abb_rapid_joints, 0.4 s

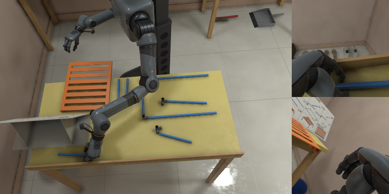R joints -28 22 -14 135 29 -30 -15, 464 -174 786, 52 26 -82, 74 35 58, 35, tips 16 21 123, 26 72 124, 6 72 124, -13 40 67. L joints 12 42 6 81 21 -58 83, 627 581 798, 52 -26 -81, -30 -95 12, 13, tips 17 -26 123, 25 -66 125, 6 -44 75, -13 -41 66. Torso joints 567. Base. Camera 453 1108 2051, -18 -47 -86, -89 46 -6
T_ROB_R: MoveAbsJ [-28.3,22.0,-14.2,134.8,29.5,-30.2,-15.2], vmax, fine, tool0;
T_ROB_R: g_MoveTo 34.8;
T_ROB_R: Set_thumb [16.3,20.8,123.3];
T_ROB_R: Set_index [25.8,72.0,124.3];
T_ROB_R: Set_middle [5.6,72.4,124.1];
T_ROB_R: Set_ring [-13.1,40.1,66.5];
T_ROB_L: MoveAbsJ [12.0,42.0,6.3,80.6,20.8,-58.2,83.2], vmax, fine, tool0;
T_ROB_L: g_MoveTo 12.7;
T_ROB_L: Set_thumb [16.8,-25.8,123.4];
T_ROB_L: Set_index [25.3,-66.3,124.5];
T_ROB_L: Set_middle [5.6,-43.7,74.8];
T_ROB_L: Set_ring [-13.1,-40.6,66.3];
Set_torso [566.7];
Set_base [0.0,0.0,0.0];

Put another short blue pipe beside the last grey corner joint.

T_ROB_R: MoveAbsJ [-28.2,21.9,-14.3,134.7,29.3,-30.3,-15.2], vmax, fine, tool0;
T_ROB_R: g_MoveTo 34.5;
T_ROB_R: Set_thumb [16.5,20.9,123.3];
T_ROB_R: Set_index [25.8,71.5,124.2];
T_ROB_R: Set_middle [5.6,73.1,124.2];
T_ROB_R: Set_ring [-13.1,40.1,66.6];
T_ROB_L: MoveAbsJ [12.1,41.8,6.2,79.8,20.7,-57.7,83.1], vmax, fine, tool0;
T_ROB_L: g_MoveTo 13.1;
T_ROB_L: Set_thumb [16.9,-27.1,123.4];
T_ROB_L: Set_index [25.2,-66.2,125.2];
T_ROB_L: Set_middle [5.6,-43.7,74.1];
T_ROB_L: Set_ring [-13.5,-40.2,65.7];
